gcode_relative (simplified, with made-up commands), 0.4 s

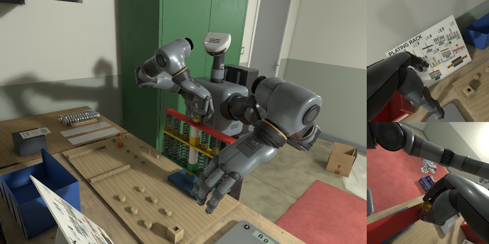R 374 239 1198, -1 -1 -100, -66 75 0, 24, tips 16 26 124, 25 65 125, 6 67 125, -13 40 67. L 560 532 1174, 0 -26 -97, -100 1 0, 96, tips 17 13 122, 29 -106 123, 6 -107 125, -18 -107 121. Camera 898 809 1486, -59 -72 -38, -79 61 6

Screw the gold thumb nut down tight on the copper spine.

T1 G91 G1 X1.0 Y1.2 Z-0.6 A0.5 B-0.4 C-39.4 S6.3
T1 M100 (thumb) 1.9 14.2 -5.2
T1 M100 (index) -1.2 -6.2 -2.9
T1 M100 (middle) 0.0 -7.3 -2.9
T1 M100 (ring) 0.2 -0.4 -4.7
